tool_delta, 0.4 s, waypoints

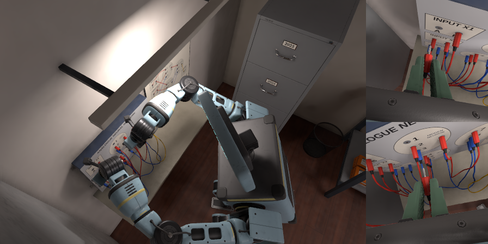R -235 973 500, -41 90 15, 57 13 81, 11. L -348 991 355, -45 88 17, 49 8 87, 11. Base. Camera 1346, 1 84 54, 100 -1 0

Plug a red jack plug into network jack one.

R515498510504502497489 L519505514497505506489 B500500500
